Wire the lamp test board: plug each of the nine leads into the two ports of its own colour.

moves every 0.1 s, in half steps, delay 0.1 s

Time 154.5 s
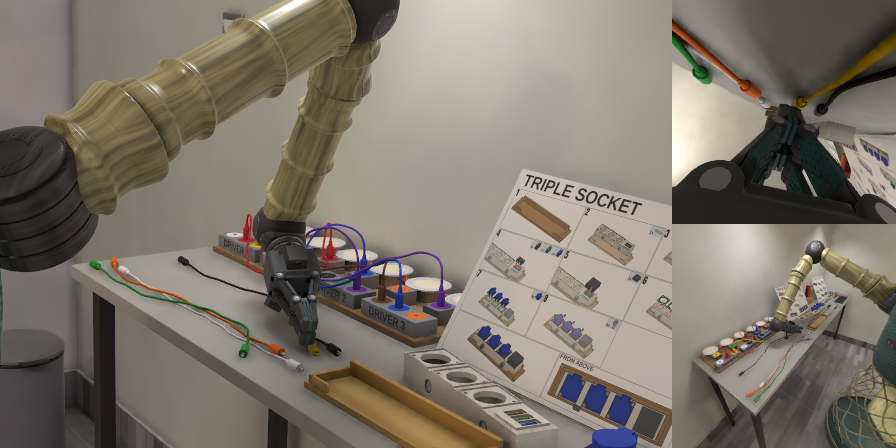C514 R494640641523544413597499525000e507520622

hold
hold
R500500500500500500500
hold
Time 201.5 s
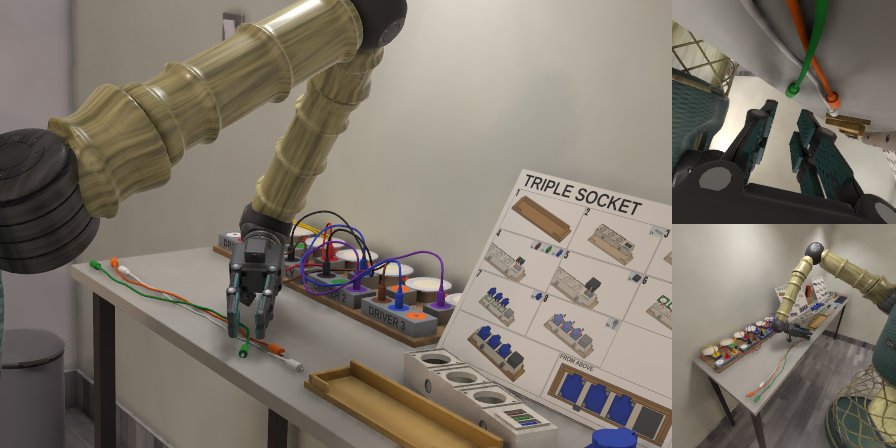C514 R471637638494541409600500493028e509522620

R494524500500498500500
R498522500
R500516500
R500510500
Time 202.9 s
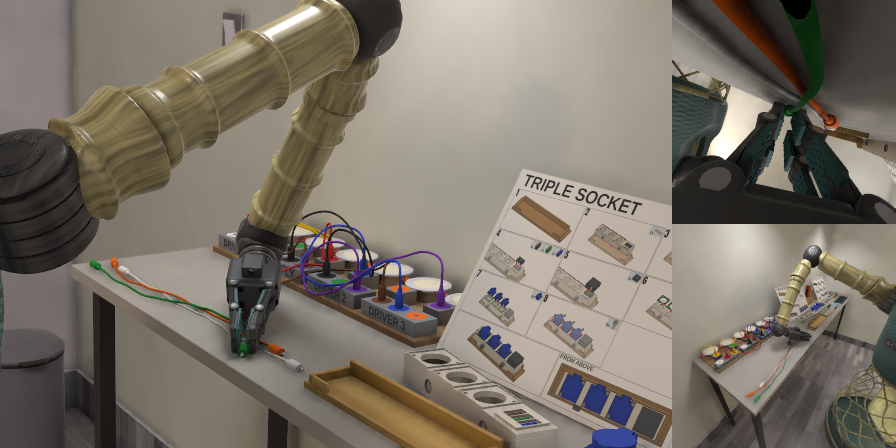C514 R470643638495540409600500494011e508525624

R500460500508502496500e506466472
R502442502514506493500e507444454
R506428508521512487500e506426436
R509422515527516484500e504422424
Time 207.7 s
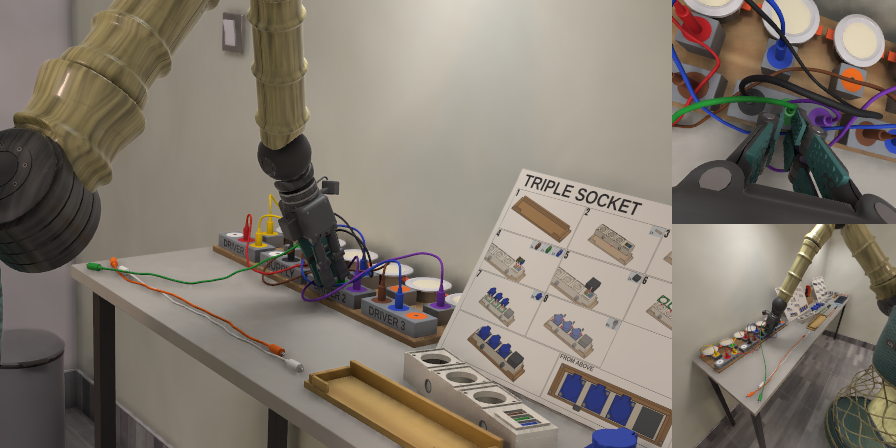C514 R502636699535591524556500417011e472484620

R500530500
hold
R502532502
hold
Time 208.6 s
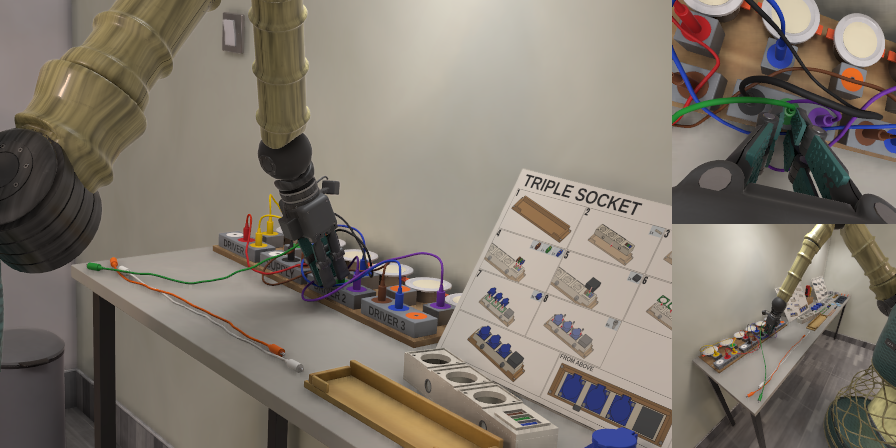C514 R502636699534591522556499417011e473484619

R500496502
hold
R500500500500500500500
hold
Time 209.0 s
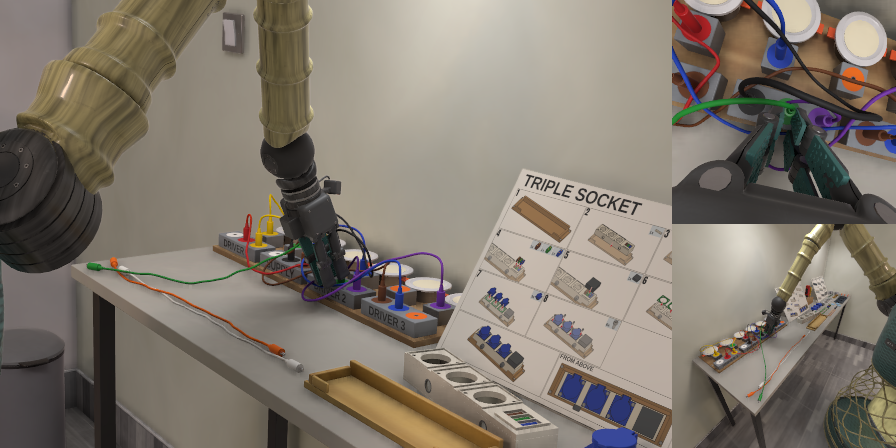C514 R502636699533592522557500418011e475484618

hold
hold
R500500500500500500516
hold
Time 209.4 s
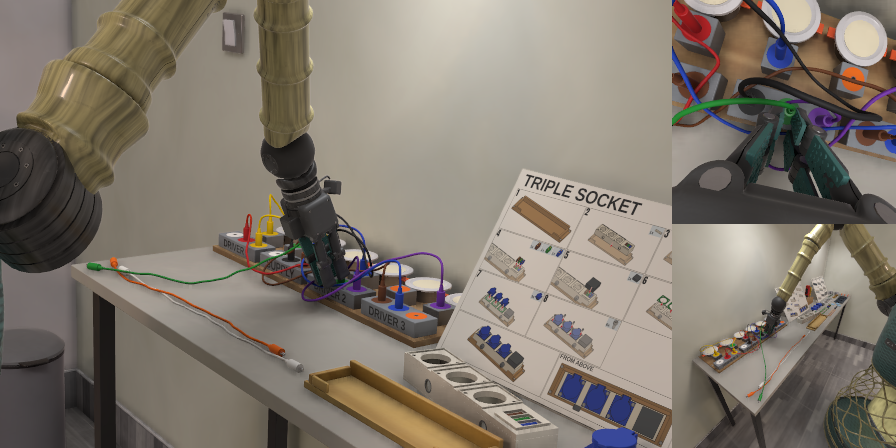C514 R502636699533592523556500417011e475484618

hold
hold
R500500500
R498494500
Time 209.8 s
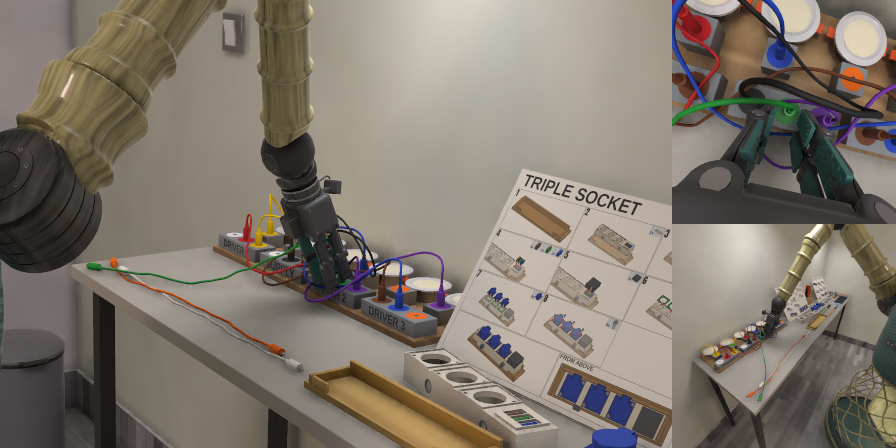C514 R502636699533592523556500417027e475484618

R498484498500500498500
R494470496
R488456493e502476464
R484438491502502504500e525474441
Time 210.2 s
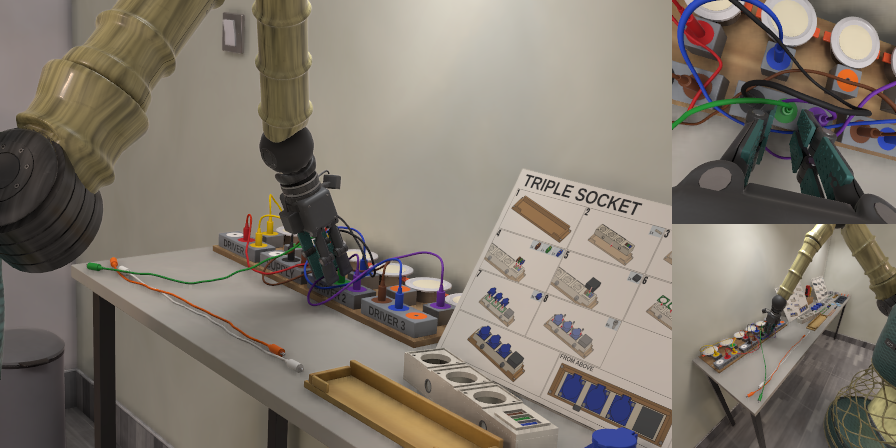C514 R502632699534591523556500417028e474482616

R483422489501506510500e547474419
R480408491499510518500
R482400491498512526500
R480396497500514528500e574502400
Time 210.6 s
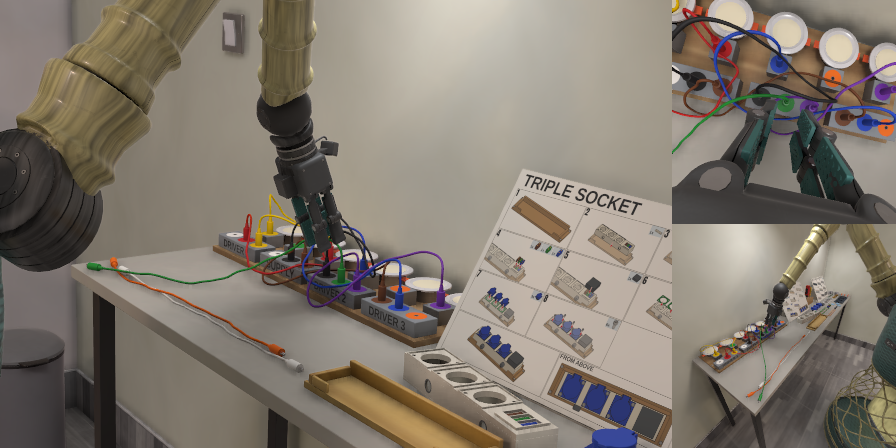C514 R498616697528593522553504415028e482476600

R476398501500516528500e561508417
R451418513498516528500e539510454
R424446526498514530500
R408470537498516528500
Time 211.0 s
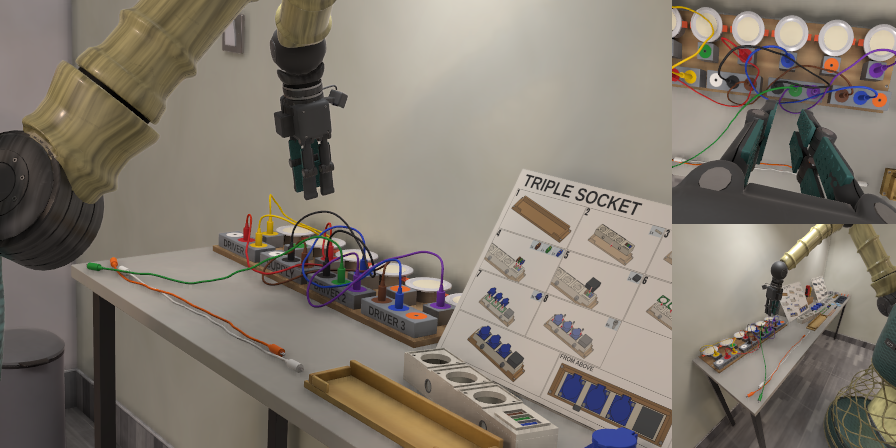C514 R492595697511597520541514410028e494477583

R404486540500516528500e502514530
R404494540500516528500e508520533
R406500539500516530500e508524535
R404502539500516530500e504524538
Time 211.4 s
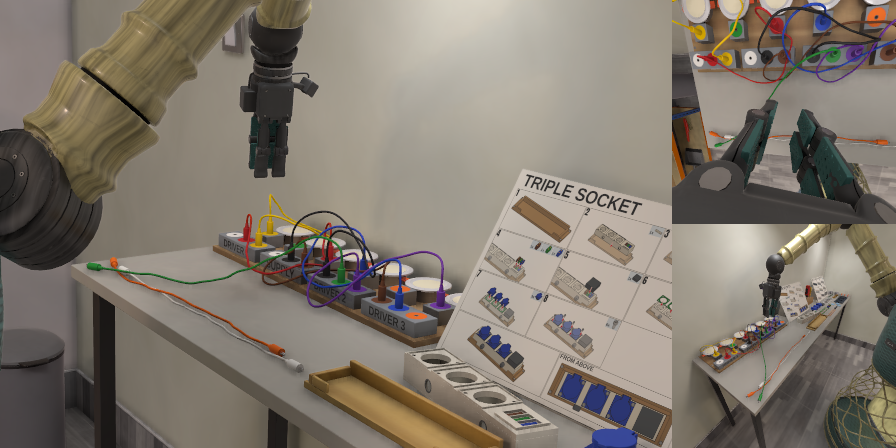C514 R472590704493598519527520406028e495479588

R404506540500514528500e504524540
R404508540500514528500e504526542
R405510541500516530500e506530542
R408512539500516530500e506532542
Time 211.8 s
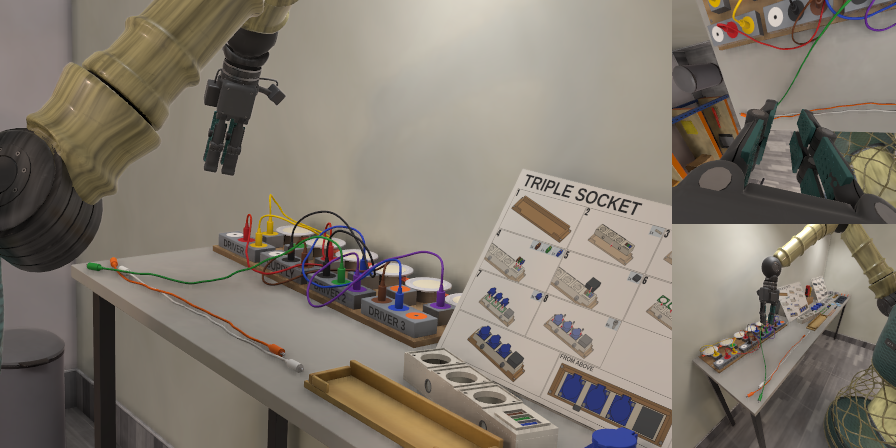C514 R451591713476595520512524404028e494483597

R408514539502516530500e506534542
R408516539502516528500e505536544
R408518539500516528500
R410522537500516528500
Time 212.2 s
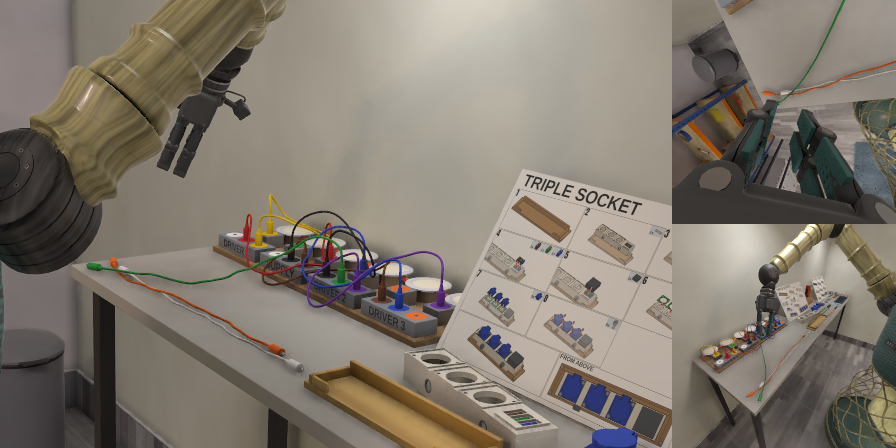C514 R431594721459588524495525403028e494490606

R410528537500516530500
R412532537502516530500
R416538537502516528500e513566553
R422548534500516528500e517576553
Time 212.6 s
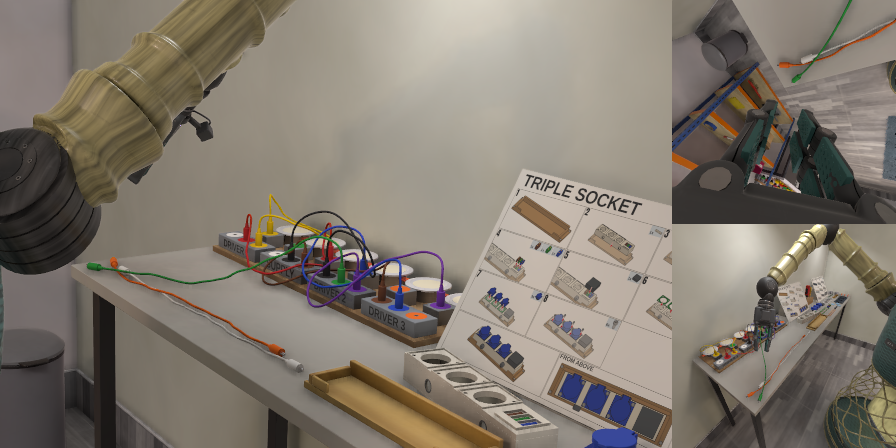C514 R412599729445578530480522405028e494498617

R428562530500516530500
R445578523502516530500
R465592516502516530500
R485594509500516530500
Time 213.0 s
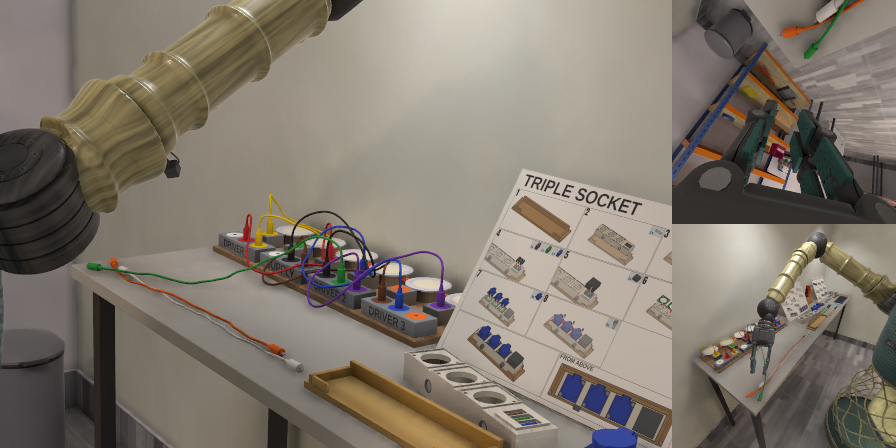C514 R397611735434566536465516408028e497516628

R498592504500516528500
R502580500500516528500
R504564498500516528500
R506546498501514524500
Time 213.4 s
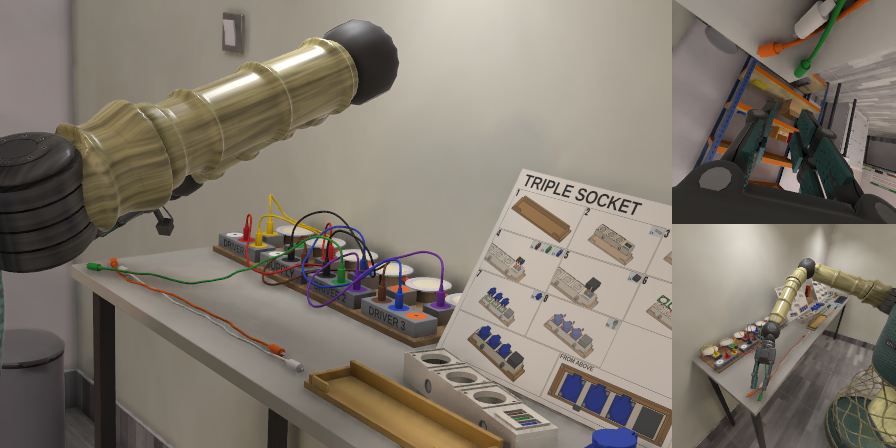C514 R395630737426551544452507412028e509545631

R504528498501510518500
R500514498501506512500
R500506498
hold
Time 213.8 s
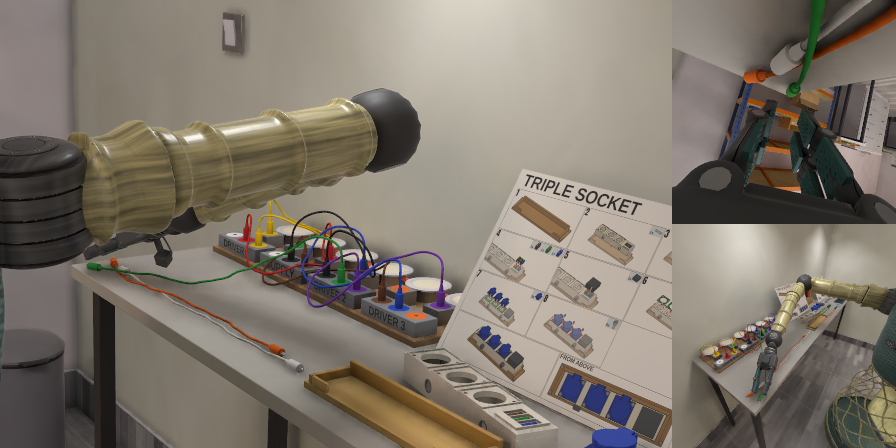C514 R397636736424541550445500416028e517565627

hold
hold
hold
R500510504500500500490
R500520506
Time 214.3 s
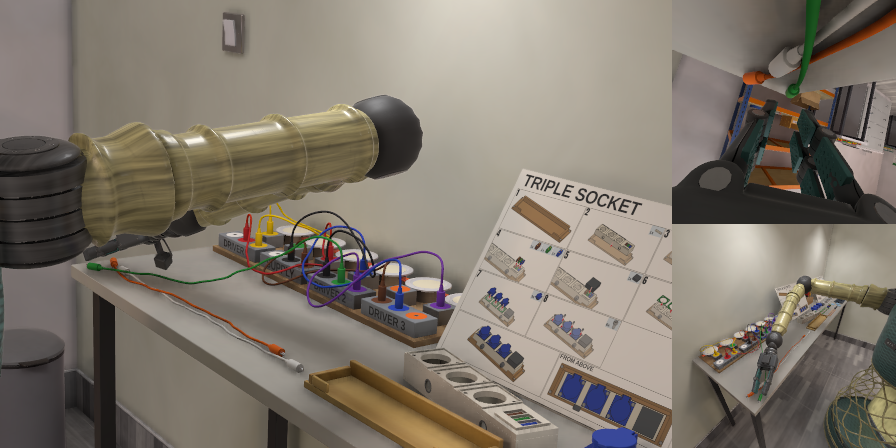C514 R397637736424540550445500417028e517566627

R500524504
R500522500
R500518500
R500512500
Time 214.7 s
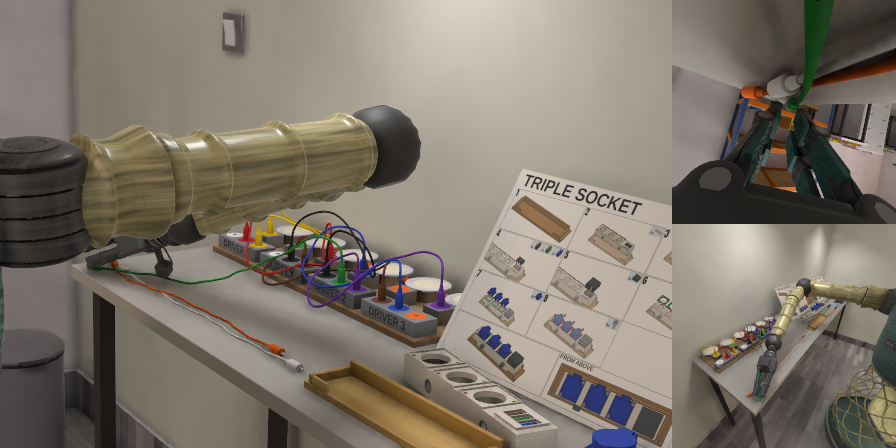C514 R397641737424540550445500416018e517570628

R500506500
hold
hold
R500502500500500498482
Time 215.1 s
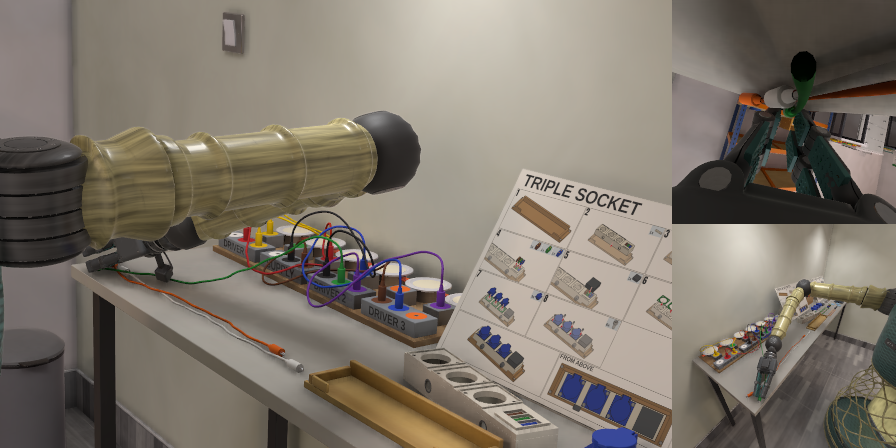C514 R397643737424540550445500416018e517572628

hold
hold
hold
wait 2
R500492500
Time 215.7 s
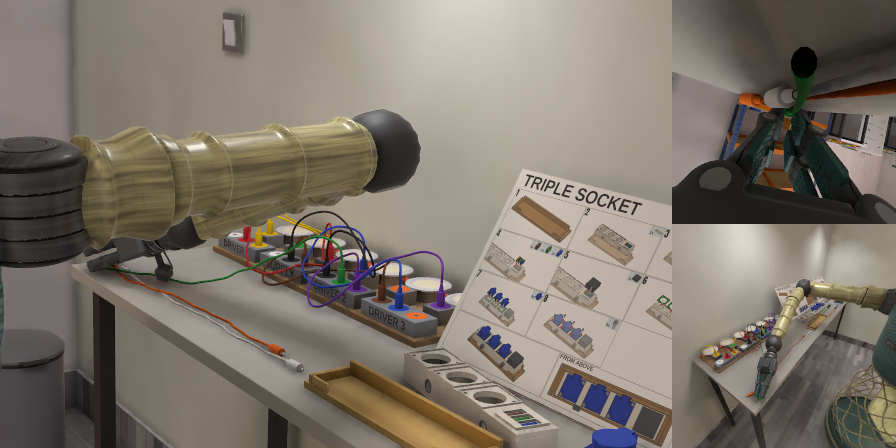C514 R397643737424541550445501416011e517571628

R500480500
R502458500498496494500
R508440500499492486500e484404507
R516428501499488476500e474370504
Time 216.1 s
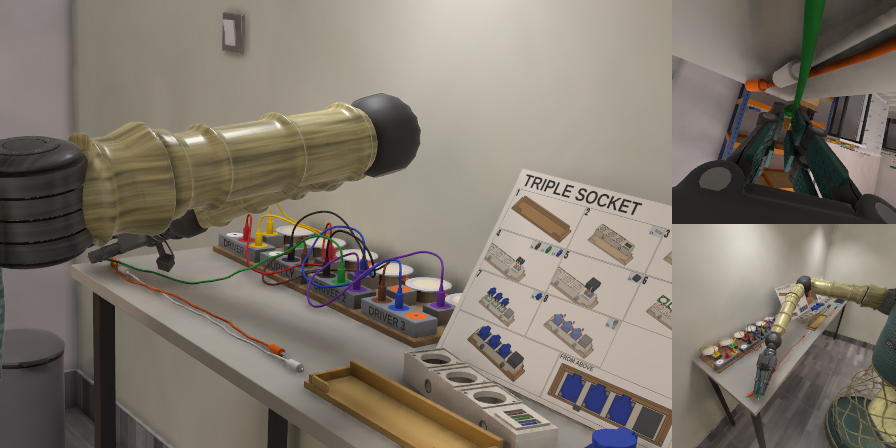C514 R398636737424543549446502416011e516566628

R524428501500484472500e464358502
R536430504500482470500e458358496
R548432507500482466500e454368491
R561440512500482464500
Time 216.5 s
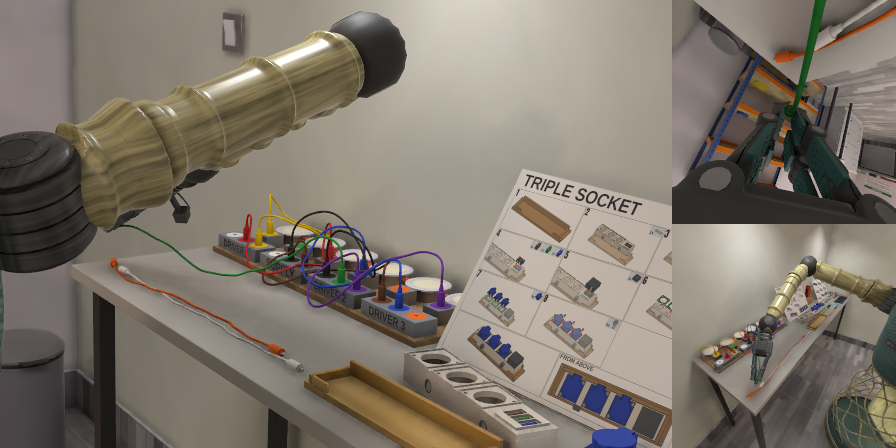C514 R404622738429557541458512410011e510538628

R567452518498482464500
R571462522498480464500
R573470524500480466500
R575474526500482466500
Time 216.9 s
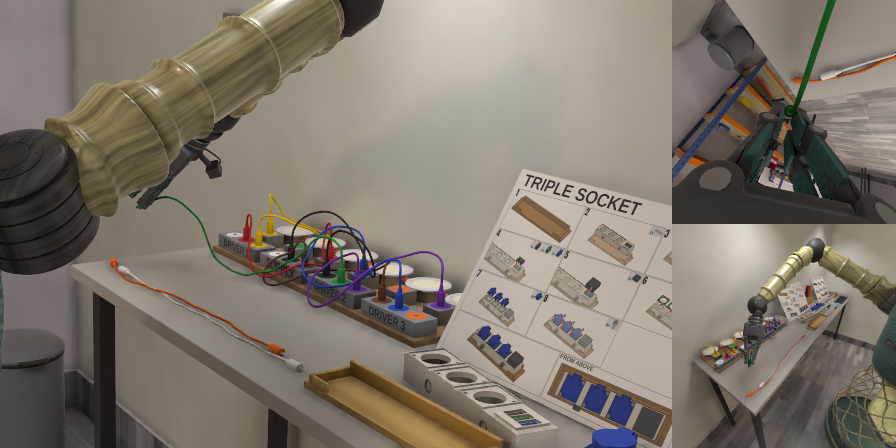C514 R418612741441574532476521405011e501518626

R575476524500482464500
R573480524500480464500e461466512
R571482526500480464500e465476514
R573488526500482464500
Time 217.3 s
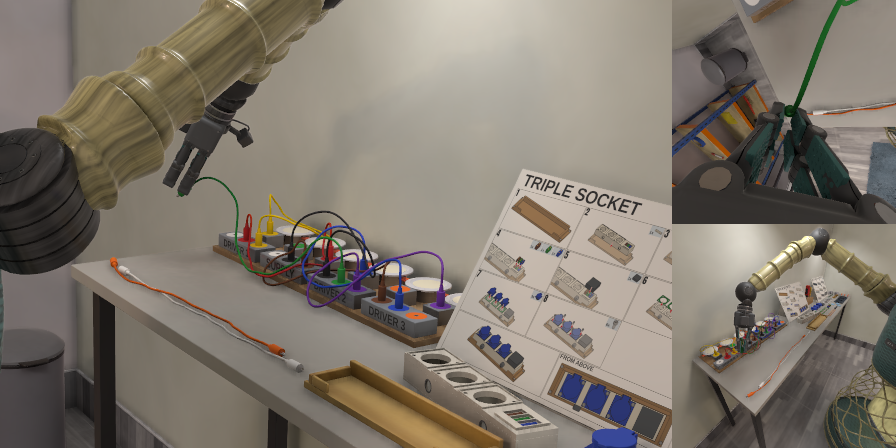C514 R434607746458587525495525403011e494509627

R575488526500482464500
R573488524500480464500
R573490524500480466500
R573494524500482466500e469494518
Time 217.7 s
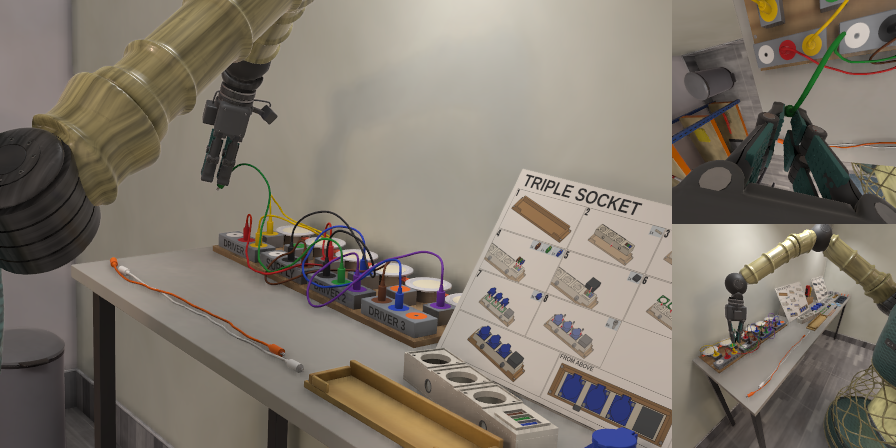C514 R450604752478595520515524404011e486505630

R573496524500482464500e469496518
R573496524500480464500
R573496524500480464500
R571500524500482466500
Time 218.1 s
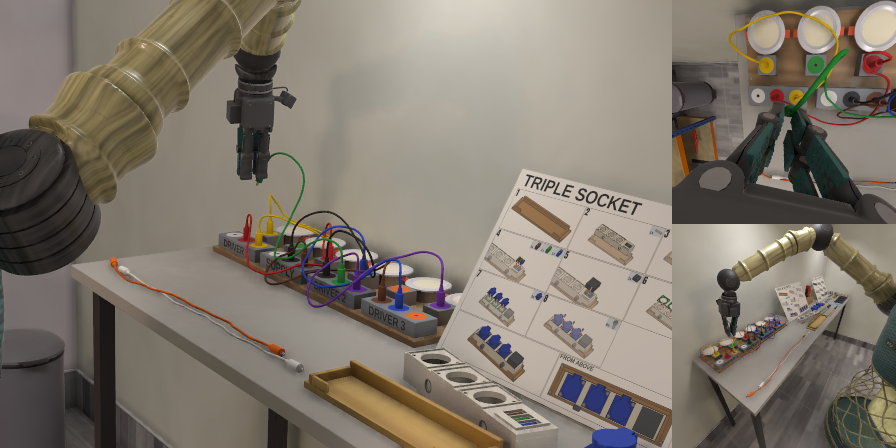C514 R466603757500598519534518408011e480504634

R573506522500482466500
R571518522500480464500e477508523
R567532522500480464500
R551554517500484470500
